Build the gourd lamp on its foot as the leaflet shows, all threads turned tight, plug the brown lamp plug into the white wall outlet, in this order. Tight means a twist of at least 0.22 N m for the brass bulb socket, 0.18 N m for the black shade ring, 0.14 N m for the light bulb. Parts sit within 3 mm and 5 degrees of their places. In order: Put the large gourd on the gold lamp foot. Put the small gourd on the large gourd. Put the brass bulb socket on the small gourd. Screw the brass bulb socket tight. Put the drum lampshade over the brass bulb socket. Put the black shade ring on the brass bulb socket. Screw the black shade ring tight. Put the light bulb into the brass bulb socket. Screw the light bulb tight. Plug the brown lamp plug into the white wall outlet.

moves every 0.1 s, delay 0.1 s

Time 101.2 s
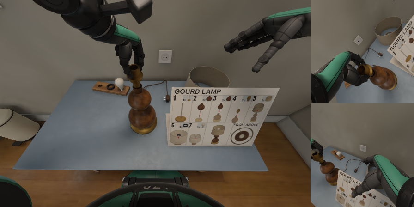C553 R561536319444582490483500599096t515488623i521606624m504606625r487607622l472604602e629524229 L483549319500600499454499411030t516475624i524430626m505430625r490460561l479460555e392502268 E500545

L499500500499554499500t499495499i499503500m501504499r500499497l500500498
L499500499500554499500l500499499e504507509
L499500499500553499500t499493499l500499499e513494513
L499500500499553500500r499499499l500499499e522487519
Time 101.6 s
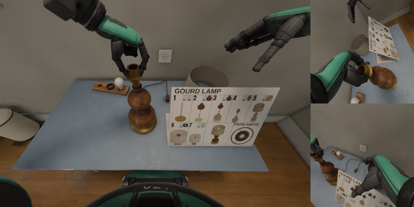C553 R560536319444582490483500599096t515488623i521606624m504606625r487607622l472604602e629524228 L482549319499600499405499468031t515476624i524430626m506430625r491459558l479460552e389510269 E500545

L500500501499554500500t500495499i500503499m500504499r499498499
L500499501500555500500t500496499m500503499r499499500l500500501
L500500500500552499500t500497499i500502499r500500502
L500500500500535499500t499496499l500500502
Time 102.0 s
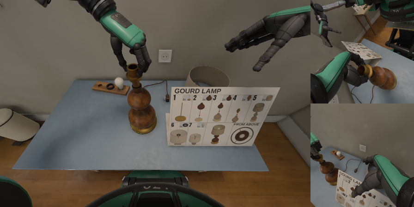C553 R560536319444582490483500599096t515488623i521606624m504606625r487607622l472604602e628524228 L482548319499600500409499542031t515476624i524430625m506429625r490458557l478459552e400507279 E500545

L500499500t499493499i499503500m500504499
L500499499500503501500t499489498i499505499m500506498r500499499l501500500
Lt500486497i499507499m500507498r500499498l501500498
Lt500488497
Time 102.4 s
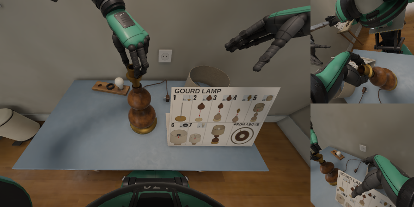C553 R560536319444582490483500599096t515488623i521606624m504606625r487607622l472604602e629524229 L482549319500600500427500568031t515476624i524430625m506430625r490458559l478459553e406508284 E500545

Lt500489498i500505499m500506499r500499498l500499498
Lt500491498i500504499m500505499
L499499499t500493499i499503499m500504499
Lt500494499i499502499m500503499r500500501l500500501
Lt500496499r500501502l500501502
Li500502500m500502499r500501503l501501503
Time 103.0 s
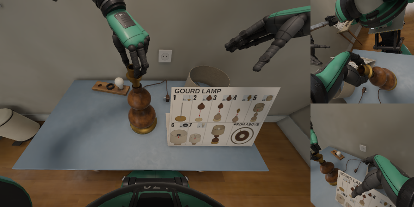C553 R560536319444582490483500599096t515488623i521606624m504606625r487607622l472604602e629524228 L482549319499600500427499568031t515477624i524430625m506430626r490457556l478458551e406508284 E500545

Lt500494499m500503499r500501502l501501502
Lt500491499i500504500m500504499
Lt500495499i500502499m500503499
L499499499500499500500t500500499i500500499m500501500r500500499l500500499
L499499499500498500500t500502500i500499500m500499500
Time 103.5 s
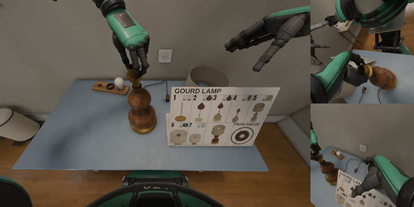C553 R560536319444582490483500599096t515488623i521606624m504606625r487607622l472604602e629524228 L482548319499600500427499568031t515477624i524430625m505430626r490458559l479459554e406508284 E500545

L499499500500496500500t500502500i500498500m500498500
L500499500500486500500t500502500i500497500m500498500
L500500500500467500500t500503500i500497500m500497500
L500500499500453500500t500505500i500495500m500495500r500500502l500500502
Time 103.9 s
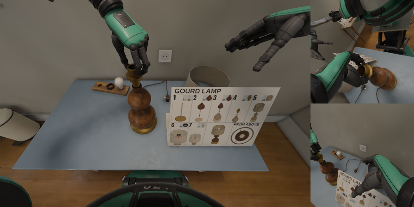C553 R560536319443582490483500598096t515488623i521606624m504606625r487607622l472604602e628524228 L482548319499600500417499556037t514479624i524427625m505427626r490458558l478459553e404508283 E500545

L499499499501447500500r500501504
L500499499501446500500m501498499r500501504l501502503e474490467
L501499500501446499500r500501505l501502503
L501499500501447499500t501500500m501500500r500501503l501501503
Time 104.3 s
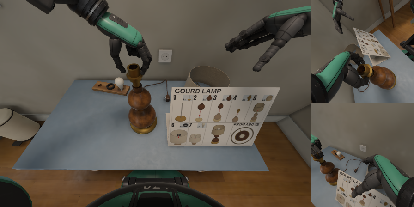C553 R560536319444582490483500598096t515488623i521606624m504606625r487607622l472604602e629524229 L482549319499600499401498484045t514483624i524423625m506423625r490459562l479461556e393504271 E500545

L500499500501449500500r500500502l500500502
L500499499501450500500r500500502l500500502
L500499499501451500500
L500499499501450500500
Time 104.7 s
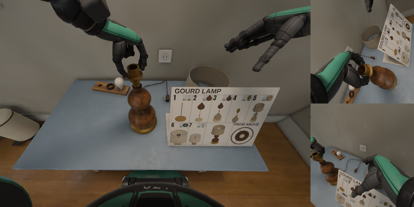C553 R560536319444582490483500598096t515488623i521606624m504606625r487607622l472604602e629524229 L482548319500600499437499423045t515483624i524423625m507423625r490460566l479461559e392493260 E500545

L500500500501449501500e533469504
L500500500501448502500e532486521
L501500501501454501500e528498530
L501499501501461501500e525504530
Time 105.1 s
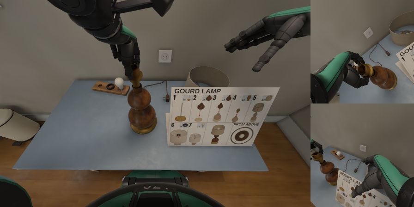C553 R560536319444582490483500598096t515488623i521606624m504606625r487607622l472604602e628524229 L482548319501600499503499400045t515483624i524423625m507423625r490460566l479461559e403482262 E500545

L501499500501466501500e520516535
L500500499501477501500e512521530
L500500500500490501500
hold
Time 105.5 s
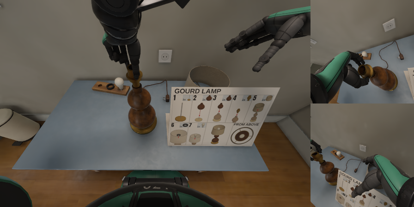C553 R560536319444582490483500599096t515488623i521606624m504606625r487607622l472604602e628524228 L482548319500600500542500409045t515483624i524423625m507423625r490460566l479461559e410487274 E500545

hold
Lt500498500i499501500m500502500
L500500500500501500500t500495500i499505500m500505500
L500500500m500505500
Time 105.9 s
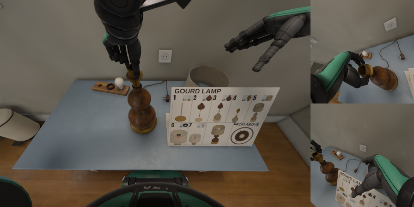C553 R560536319444582490483500599096t515488623i521606624m504606625r487607622l472604602e629524229 L482548319500600500543500409043t515482624i524423625m507424625r490460566l479461559e411488275 E500545

L500500500500501500500t500496500i500504500m500505500
L500499499500502500500t500496500i500504500
L500499499500506500500t500498500i500501500m500502499r500500499
L500500500500524500500t500492498i500504499m500504498r500500498l500499499
